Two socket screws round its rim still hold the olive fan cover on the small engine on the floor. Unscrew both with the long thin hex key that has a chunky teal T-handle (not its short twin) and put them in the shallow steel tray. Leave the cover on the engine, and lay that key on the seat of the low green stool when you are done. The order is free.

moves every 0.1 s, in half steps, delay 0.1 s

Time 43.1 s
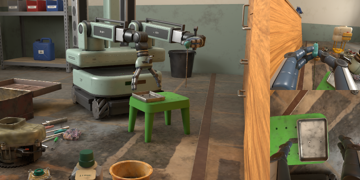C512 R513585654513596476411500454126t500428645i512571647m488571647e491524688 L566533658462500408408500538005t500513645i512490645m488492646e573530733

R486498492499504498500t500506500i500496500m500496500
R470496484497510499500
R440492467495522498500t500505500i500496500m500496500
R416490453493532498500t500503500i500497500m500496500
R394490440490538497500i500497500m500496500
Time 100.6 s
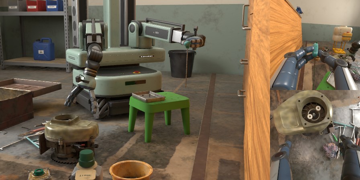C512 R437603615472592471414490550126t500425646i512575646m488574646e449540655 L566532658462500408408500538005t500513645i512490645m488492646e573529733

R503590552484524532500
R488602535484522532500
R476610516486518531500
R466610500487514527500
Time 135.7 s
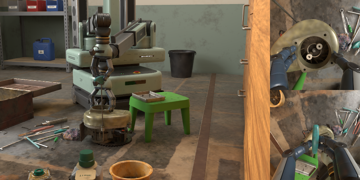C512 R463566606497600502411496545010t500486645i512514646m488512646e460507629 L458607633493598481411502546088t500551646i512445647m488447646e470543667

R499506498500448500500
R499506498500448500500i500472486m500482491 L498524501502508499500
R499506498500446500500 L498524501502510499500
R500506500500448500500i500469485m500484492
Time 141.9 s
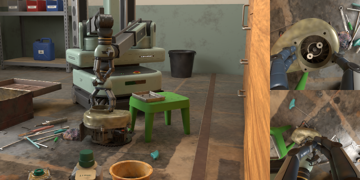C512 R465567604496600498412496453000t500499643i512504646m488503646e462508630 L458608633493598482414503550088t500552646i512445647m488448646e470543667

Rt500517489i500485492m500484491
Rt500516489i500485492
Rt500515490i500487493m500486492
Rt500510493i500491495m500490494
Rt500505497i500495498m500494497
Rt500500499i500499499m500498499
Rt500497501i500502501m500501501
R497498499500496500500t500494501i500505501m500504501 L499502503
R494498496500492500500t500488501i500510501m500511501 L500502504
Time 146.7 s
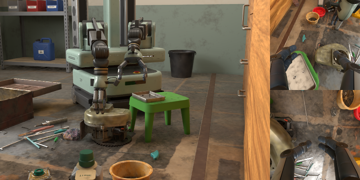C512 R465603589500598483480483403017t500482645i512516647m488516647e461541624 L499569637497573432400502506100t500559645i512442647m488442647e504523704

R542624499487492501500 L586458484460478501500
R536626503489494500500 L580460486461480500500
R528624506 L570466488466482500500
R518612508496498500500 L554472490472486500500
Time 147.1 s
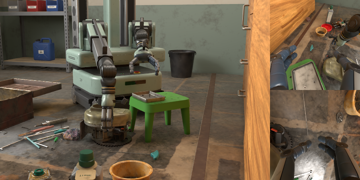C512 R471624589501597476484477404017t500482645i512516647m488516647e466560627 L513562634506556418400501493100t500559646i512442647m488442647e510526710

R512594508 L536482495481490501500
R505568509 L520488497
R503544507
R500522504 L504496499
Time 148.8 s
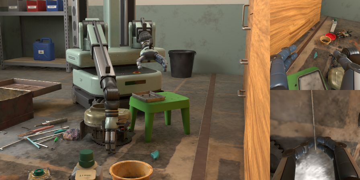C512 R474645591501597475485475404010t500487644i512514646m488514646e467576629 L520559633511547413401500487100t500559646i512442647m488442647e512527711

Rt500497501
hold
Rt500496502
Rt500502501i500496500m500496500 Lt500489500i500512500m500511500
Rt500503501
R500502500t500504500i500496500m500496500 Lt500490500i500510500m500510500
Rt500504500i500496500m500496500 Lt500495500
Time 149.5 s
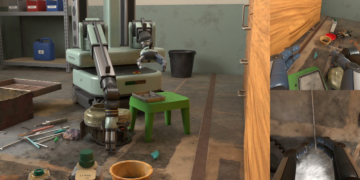C512 R474645591501597475485476404005t500489645i512511646m488511646e467576629 L520559633511547413401500487079t500549646i512453647m488452647e512527711

Rt500504500i500496500m500496500 Lt500499501i500505500m500505500
Rt500499500i500496500m500495500 Lt500503500i500501500m500501500
Rt500505498i500497498m500496498 Lt500499500
Rt500516492i500489494m500489494 Lt500491500i500506500m500507500
Rt500526485i500482490m500482490 Lt500498500i500499500m500499500
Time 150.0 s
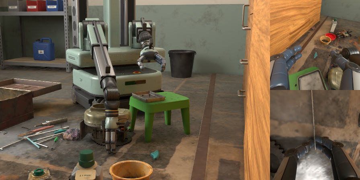C512 R474645591501597475485476404001t500490645i512508647m488508647e467576629 L520559633511547413401500487077t500549646i512455647m488455647e512527711

Rt500527483i500480489m500479489
Rt500520487i500482491
hold
hold
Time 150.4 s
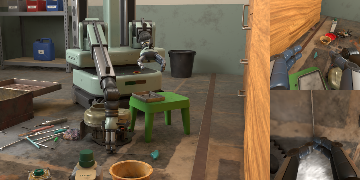C512 R474645591501597475485475404000t500500641i512502643m488502643e467576629 L520559633511547413401500487074t500546646i512455647m488455647e512527711

Rt500518488
Rm500484492
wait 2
Rt500519488m500484491
hold
R500496500i500484491
R500488500t500516490i500486493m500486493
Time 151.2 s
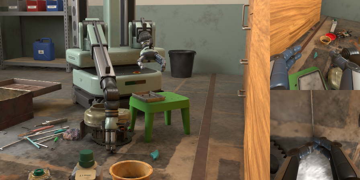C512 R474645591501597475485475404000t500500641i512502644m488502644e467576629 L520559633511547413401500487075t500547646i512455647m488455647e512527711

R499474498t500510494i500491496m500491496
R498452494t500504497i500496498m500496498
R496432489t500498500i500500501m500501500
R492422484t500495502i500504502m500504502
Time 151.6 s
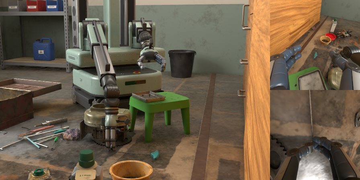C512 R473641590501597475485475404000t500498642i512503644m488503645e467573629 L520559633511547413401500487075t500547646i512455647m488455647e512527711

R489420476
R487422471t500497501
R487426471
R491442476t500499500i500500499m500500499
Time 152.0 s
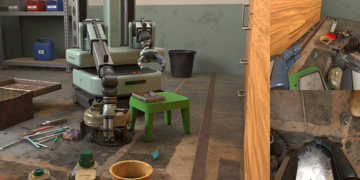C512 R471626586501597475485475404000t500494643i512506646m488506646e465560625 L520559633511547413401500487075t500547646i512455647m488455647e512527711

R494458483t500512494i500490495m500491495
R496478491t500522487i500482490m500482490
Rt500523486i500481490m500481490
Rt500515491i500488494m500488494
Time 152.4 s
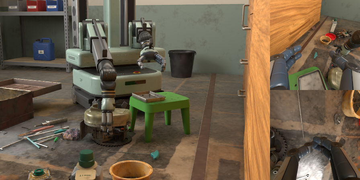C512 R471621584501597475485475404000t500500641i512502644m488502644e465556623 L520559633511547413401500487075t500547646i512455647m488455647e512527711

Rt500507496i500493497m500493497
Rt500501499i500498499m500498499
Rt500496501i500502501m500502501
Rt500493502i500507503m500507503
Rt500474509i500520507m500520507
Rt500452509i500542508m500541508
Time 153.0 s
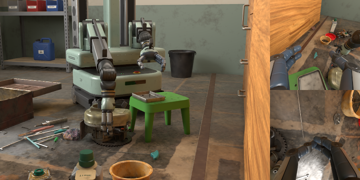C512 R471621584501597475485475404000t500493643i512507647m488507647e465556623 L520559633511547413401500487075t500547646i512455647m488455647e512527711

Rt500441502i500560501m500554502
Rt500454496i500546497m500544498
Rt500473493i500527494m500528495
Rt500489496i500514494m500517494
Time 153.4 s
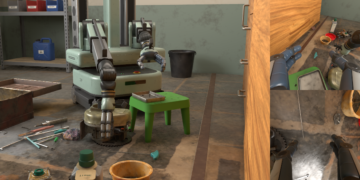C512 R471621584501597475485475404105t500436650i512561652m488557652e465556623 L520559633511547413401500487075t500547646i512455647m488455647e512527711

Rt500494498i500508497m500510496
Rt500498499
Ri500500499m500501499
R500498500498500501500t500512500i500487500m500488500
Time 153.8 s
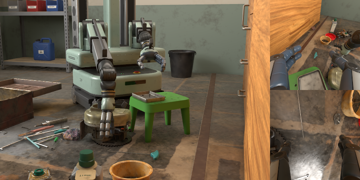C512 R471621584501597475485475404126t500425645i512575647m488574647e465556623 L520559633511547413401500487075t500547646i512455647m488455647e512527711

Rt500513500
R500500500498502501500t500512500i500490499m500490499
R500502500t500508500i500491499m500491499
R500504500t500505500i500490500m500490500
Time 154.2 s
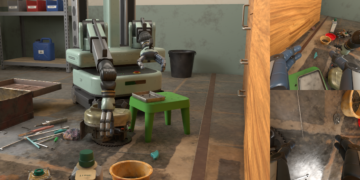C512 R471621584501597474485475404106t500438646i512561647m488561647e465556623 L520559633511547413401500487075t500547646i512455647m488455647e512527711

R501504502t500505500i500489500m500489500
R501506502t500506500i500489500m500488500
R501508502t500507500i500489496m500489496
R501512502t500508500i500489491m500489491
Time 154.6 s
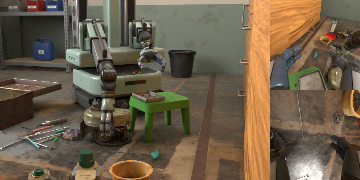C512 R471623584501597474484474405087t500445646i512549647m488549647e465557623 L520559633511547413401500487075t500547646i512455647m488455647e512527711

R501512504t500508500i500487485m500487485
R501514504t500508496i500489488m500489488
R504516505t500509492i500489492m500490492
R504518505t500509489i500490497m500490497
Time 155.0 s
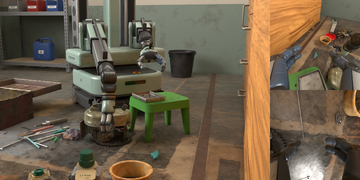C512 R471625584501597474484474405060t500455645i512532633m488532633e465559624 L520559633511547413401500487075t500547646i512455647m488455647e512527711

R503520507t500512487i500488499m500487499
R503520507t500510491i500489500m500488500
R503520507t500508495i500495500m500495500
R505520507t500506499i500496500m500496500
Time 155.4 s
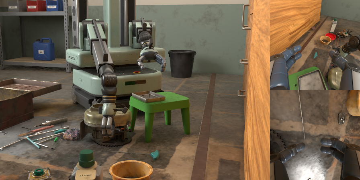C512 R471629586501597474484474405031t500470630i512518631m488517631e466562625 L520559633511547413401500487075t500547646i512455647m488455647e512527711

R505520507t500505500
R505522507t500509500
R503522507t500507500
R504520509t500506500i500499500
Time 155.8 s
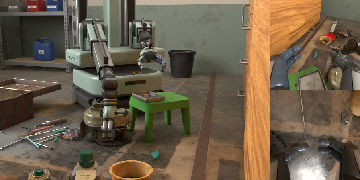C512 R472632586501597474484474405022t500476630i512516630m488515630e466565626 L520559633511547413401500487075t500547646i512455647m488455647e512527711

R505520509t500502500i500500501
R505520509t500503498i500497499m500497499
R505520507t500500499i500499500m500499500
R503518507t500504498i500497498m500498499
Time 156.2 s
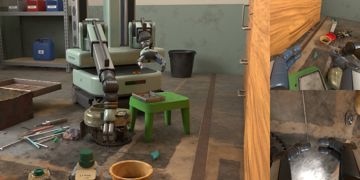C512 R473636588501597474484474405014t500482629i512514630m488514630e467569627 L520559633511547413401500487075t500547646i512455647m488455647e512527711

R503516507t500501501i500501501m500501501
R503516507t500501501i500501500
R504514505
R504512505i500501500m500501500
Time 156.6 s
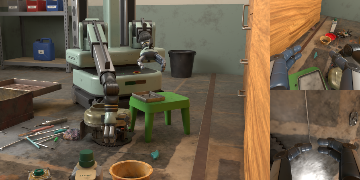C512 R473639589501597474484474405013t500484629i512514630m488514631e467571628 L520559633511547413401500487075t500547646i512455647m488455647e512527711

R502510506
hold
R501504504
R501502502
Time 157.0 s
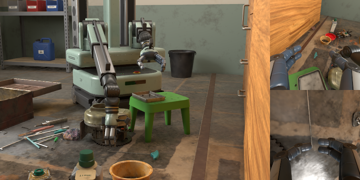C512 R474641590501597474484474405014t500484629i512515630m488515631e468573628 L520559633511547413401500487075t500547646i512455647m488455647e512527711

hold
hold
hold
R500502500
R500506500499500498500
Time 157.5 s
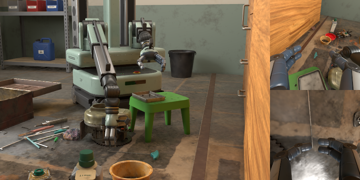C512 R474641590501597474484474405014t500484629i512515630m488515631e468573629 L520559633511547413401500487075t500547646i512455647m488455647e512527711

R498514501
R498520501499498496500
R499526503497498497500
R499526503497498497500
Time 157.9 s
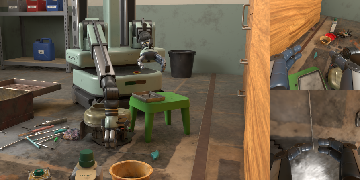C512 R474645590503596473484474405014t500484629i512515630m488515631e467576629 L520559633511547413401500487075t500547646i512455647m488455647e512527711

R499522503499498496500
R498516501
R500508500499500498500
hold
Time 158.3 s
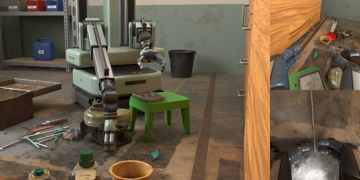C512 R473648590504596473485474405014t500484629i512515630m488515631e466579629 L520559633511547413401500487075t500547646i512455647m488455647e512527711

hold
hold
Rt500505500i500495500m500495500
hold
Rt500505500i500495500m500495500
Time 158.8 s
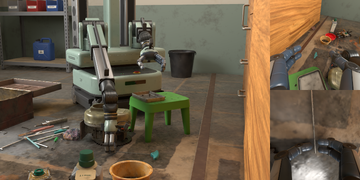C512 R473648590504596472484473405007t500487629i512512630m488512631e466579630 L520559633511547413401500487075t500547646i512455647m488455647e512527711

Rt500504500i500495500m500495500
Rt500503500i500495500m500495500
Rt500501500i500495500m500498500
Rt500502498i500498499m500497498
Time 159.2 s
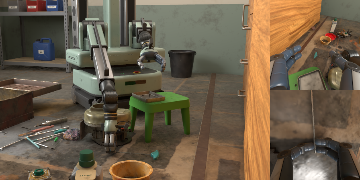C512 R473648590504596472484473405001t500490630i512507631m488508631e466579630 L520559633511547413401500487075t500547646i512455647m488455647e512527711

Rt500509493i500494495m500492494
Rt500515489i500489492m500488492
Rt500515489i500489492m500488492
Rt500516489i500487493m500487493
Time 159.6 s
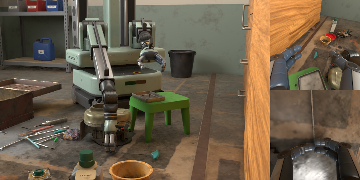C512 R473648590504596472484473405000t500492629i512506630m488506630e466579630 L520559633511547413401500487075t500547646i512455647m488455647e512527711

Rt500516488i500487492
Ri500486492m500487492
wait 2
R498498501
R496498500
R489494498501498504500
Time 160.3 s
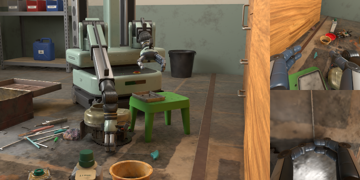C512 R473648590504596472484473405000t500492629i512506630m488505630e465579630 L520559633511547413401500487075t500547646i512455647m488455647e512527711

R483492496
R477488496502496506500
R474488495502496506500
R473488496502496506500
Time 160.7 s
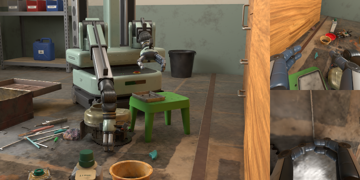C512 R471647590503596473486474404000t500492629i512506630m488505630e464578629 L520559633511547413401500487075t500547646i512455647m488455647e512527711

R472488494502496506500
R470488494502496506500
R470488494502496506500
R470490494502496506500
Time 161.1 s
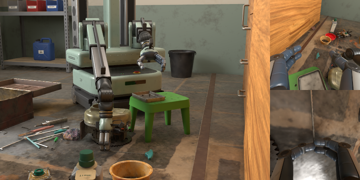C512 R466645589501597474489475404000t500492629i512506630m488505630e461576627 L520559633511547413401500487075t500547646i512455647m488455647e512527711

R472490494501496504500
R473492496501496504500
R475492497499496503500
R481494496499496503500
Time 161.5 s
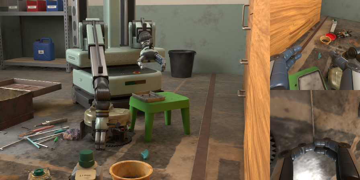C512 R462644588499597475492475403000t500492629i512506630m488505630e458575626 L520559633511547413401500487075t500547646i512455647m488455647e512527711

R489494498
R493496498
hold
hold
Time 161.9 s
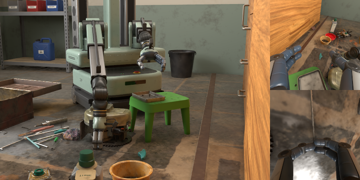C512 R459644588498597475494475403000t500492629i512506630m488505630e457575626 L520559633511547413401500487075t500547646i512455647m488455647e512527711

hold
R497498499
R491498499500498500500
R481496501
R471496503500496500500
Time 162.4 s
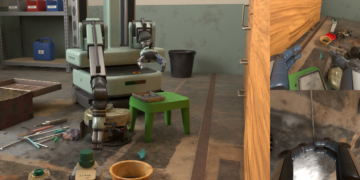C512 R458644588498597475494475403000t500492629i512506630m488505630e455575626 L520559633511547413401500487075t500547646i512455647m488455647e512527711

R458494503498494501500
R449494502499492503500
R439494502497492503500
R432494501496490501500
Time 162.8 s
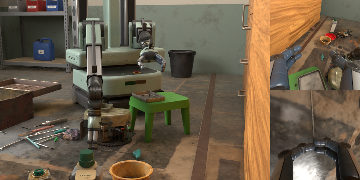C512 R451643588498597474498474403000t500492629i512506630m488505630e449574627 L520559633511547413401500487075t500547646i512455647m488455647e512527711

R428496502496490501500
R425496501498490501500
R426498503498490501500
R425498501496490500500
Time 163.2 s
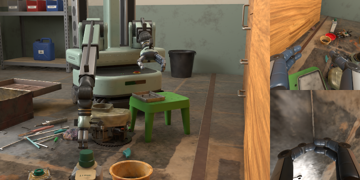C512 R440643588499596472503473404000t500492629i512506630m488505630e438574628 L520559633511547413401500487075t500547646i512455647m488455647e512527711

R425498501496490500500
R425498501496490500500
R425500501496490500500
R426500503495490498500
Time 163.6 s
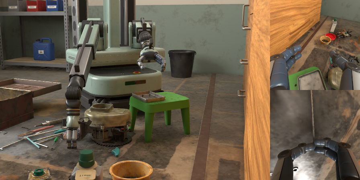C512 R427643588501595470509470405000t500492629i512506630m488505630e427575629 L520559633511547413401500487075t500547646i512455647m488455647e512527711

R426502503495492498500
R425502501495492498500
R425504501494492496500
R425504501494490496500
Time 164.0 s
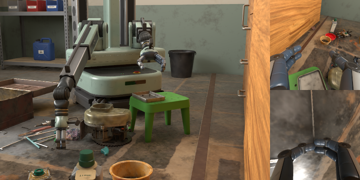C512 R415644588504595468513467406000t500492629i512506630m488505630e415576631 L520559633511547413401500487075t500547646i512455647m488455647e512527711

R425504501494492496500
R425502501494492496500
R430502501494494496500
R434502500494494496500
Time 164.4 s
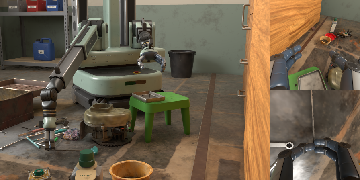C512 R405644588507593465517464408000t500492629i512506630m488505630e405577632 L520559633511547413401500487075t500547646i512455647m488455647e512527711

R444502500494496496500
R453502501495496498500
R468500500
R478500500497498499500
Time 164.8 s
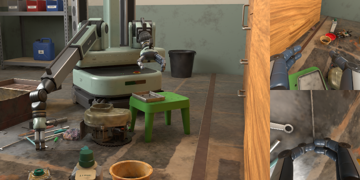C512 R394645588510592462519461410000t500492629i512506630m488505630e394579633 L520559633511547413401500487075t500547646i512455647m488455647e512527711

hold
R494498500
hold
hold
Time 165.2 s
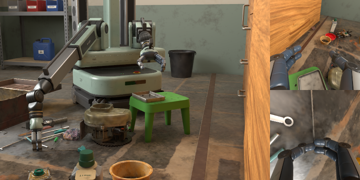C512 R392646588511592462519460410000t500492629i512506630m488505630e393579633 L520559633511547413401500487075t500547646i512455647m488455647e512527711

hold
Rt500512491i500489494m500490494
Rt500504497i500496498m500496498
Rt500499500i500501500m500501500
Rt500497500i500503500m500503500
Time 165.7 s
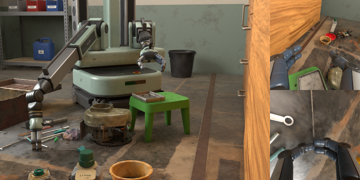C512 R392645588511592462519460410000t500491629i512506630m488505631e393579633 L520559633511547413401500487075t500547646i512455647m488455647e512527711

Rt500495500i500506500m500506500
Rt500492500i500509500m500510500
hold
hold
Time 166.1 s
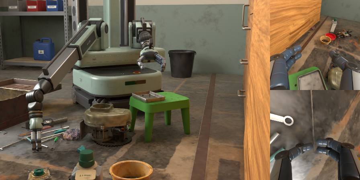C512 R392645588511592462519460410010t500485629i512512630m488512631e393579633 L520559633511547413401500487075t500547646i512455647m488455647e512527711

hold
hold
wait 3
R502488499
R503476501500502500500
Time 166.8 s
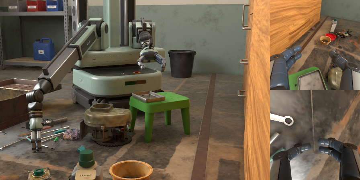C512 R392645588511592462519460410016t500483629i512515630m488516631e393579633 L520559633511547413401500487075t500547646i512455647m488455647e512527711

R510454503502506499500
R517438506503512497500
R528438506507524495500
R537452507508536493500
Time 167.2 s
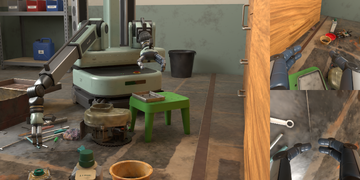C512 R394638589510592462515461409016t500483629i512515630m488516631e394574634 L520559633511547413401500487075t500547646i512455647m488455647e512527711

R543470507510544492500
R546482508510548492500
R546488508510548492500
R546492508509548490500
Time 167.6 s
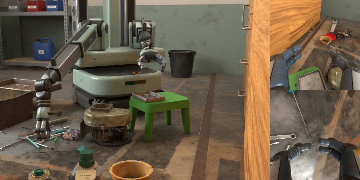C512 R401634590506594465491466407016t500483629i512515630m488516631e402568634 L520559633511547413401500487075t500547646i512455647m488455647e512527711

R546492508511548489500
R543492507511548489500
R545492506512548491500
R543494507510548492500
